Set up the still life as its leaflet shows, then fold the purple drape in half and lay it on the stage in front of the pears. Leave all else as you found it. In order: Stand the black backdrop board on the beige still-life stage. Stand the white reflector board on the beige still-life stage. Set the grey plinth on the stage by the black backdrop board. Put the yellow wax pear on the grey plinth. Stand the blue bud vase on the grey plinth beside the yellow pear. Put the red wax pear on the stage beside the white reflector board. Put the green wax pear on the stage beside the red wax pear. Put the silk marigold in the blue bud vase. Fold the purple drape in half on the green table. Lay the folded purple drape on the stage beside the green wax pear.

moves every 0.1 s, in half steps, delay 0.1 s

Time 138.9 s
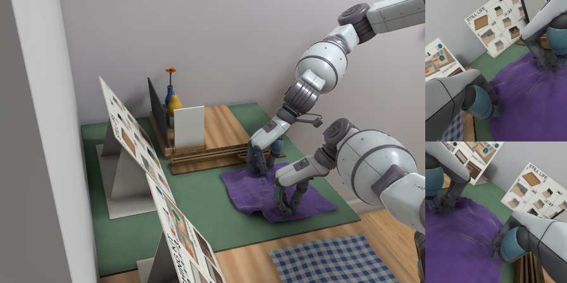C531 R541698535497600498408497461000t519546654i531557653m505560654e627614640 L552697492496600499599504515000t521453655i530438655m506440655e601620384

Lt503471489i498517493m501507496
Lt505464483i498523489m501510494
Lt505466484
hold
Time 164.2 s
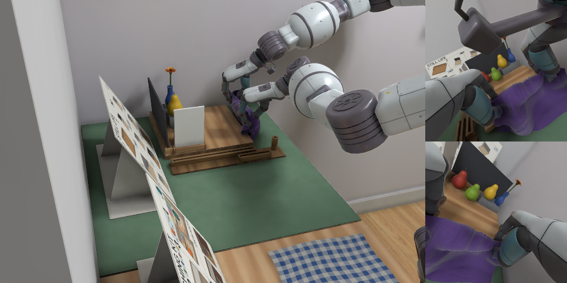C531 R519687635495598517400494505000t525549650i530567653m507558653e649593661 L529686593478596514597521512000t523454651i529435653m506444653e583622476

R455524491 L449524489e499498497
R451514489 L446516485e497496497
R452512485 L446512485e497494497
R450508485 L446508483e495492496
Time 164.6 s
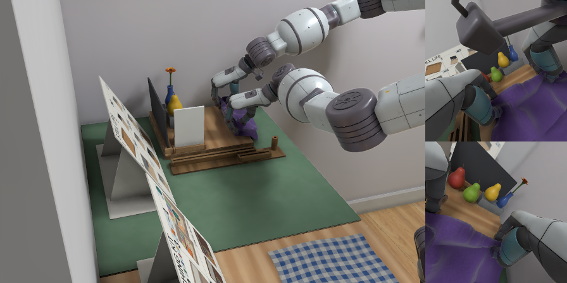C531 R509691633495598517400495505000t525549650i530567653m507558653e639597655 L517690591478597514597521512000t523454651i529435653m506444653e582622476

R448506484 L446506483e495492496
R450506485 L447506482e495492496
R453506484 L448504484e496492499
R462502487 L458502487e496492499
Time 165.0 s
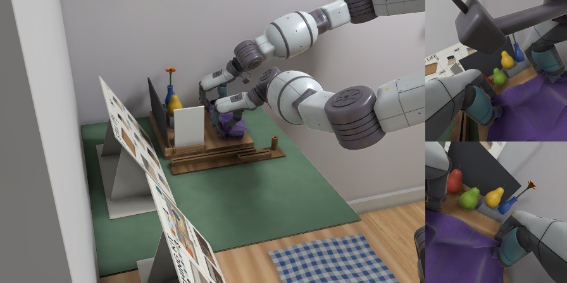C531 R498693629495598517400494505000t525549650i530567653m507558653e630599649 L505691587478596514597521513000t523454651i529435653m506444653e581620476

R474502491 L474504491e498496499
R486500497 L487502494
L496500499
hold
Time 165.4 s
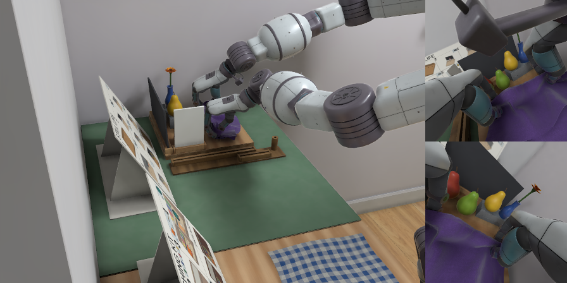C531 R494693628495598517400494505000t525549650i530567653m507558653e627600646 L502691586478596514597521512000t523454651i529435653m506444653e581619476

hold
hold
R494488498 L500488500
R489474496 L503476499
R491462497 L506462502
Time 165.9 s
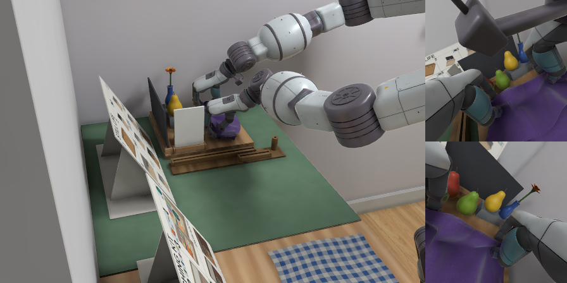C531 R493691628495598517400494505000t525549650i530567653m507558653e626599646 L502690586477596514597521513000t523454651i529435653m506444653e580618475

R502460501 L511458504
R513458506 L519456507e489482490
R523460508 L526460509e491484490
R532466511 L534468512e496492494
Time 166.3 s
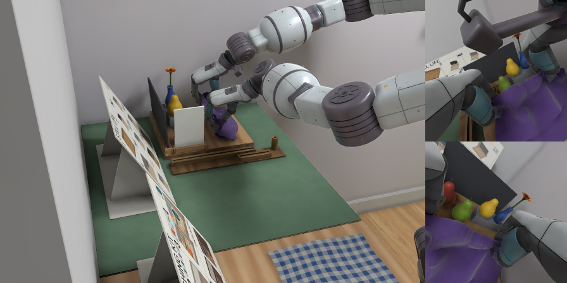C531 R494682628495598518400494505000t525549650i530567653m507558653e629595650 L505681587477596514597521512000t523454651i529435653m506444653e578615473

R540476512 L540476512e499498497
R544484513 L544482513
R544490513498500499500 L544488513
R542492514e536482525 L542494514
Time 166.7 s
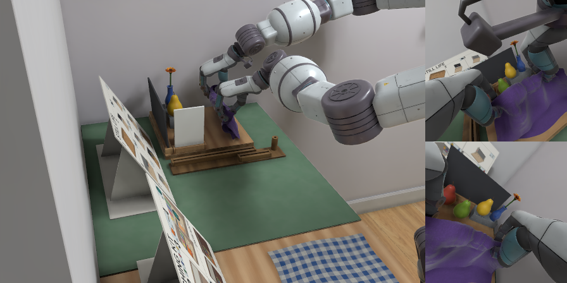C531 R503677631495598517400494505000t525549650i530567653m507558653e638592656 L514676589477596514597521513000t523454651i529435653m506444653e579616473

R540494514 L538496513
R530496511 L530498511e501500503
R521500505 L521498507e499496502
R509500503 L509498503e500498500
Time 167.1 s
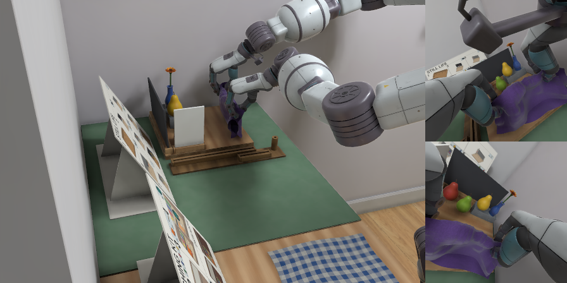C531 R511676633495598517400494505000t525549650i530567653m507558653e644590660 L521675592477596514597521513000t523454651i529435653m506444653e579616474

Le503500499
R500500500
L500500500
hold
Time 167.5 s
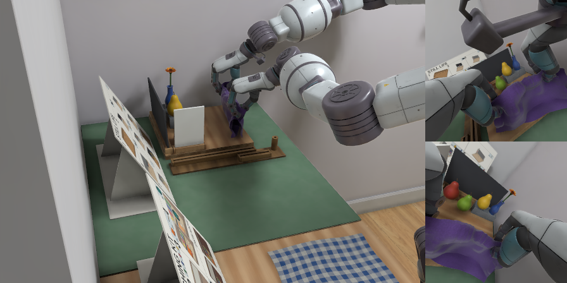C531 R512676634495598517400494505000t525549650i530567653m507558653e644589660 L522675592477596514597521513000t523454651i529435653m506444653e579616474

hold
hold
hold
R492510497 L490506499
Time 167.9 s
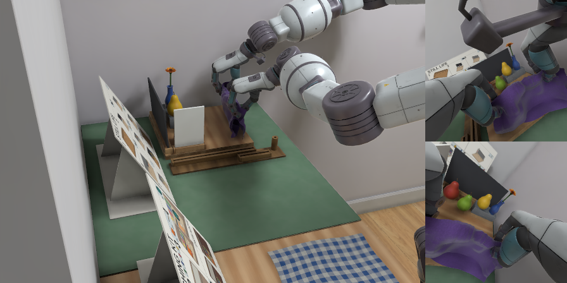C531 R512676634495598517400494505000t525549650i530567653m507558653e644589660 L522675592477596514597521512000t523454651i529435653m506444653e579616474

R484520497 L480514495
R477528494 L475522493
R472528495 L470524494
R471528492 L468524493
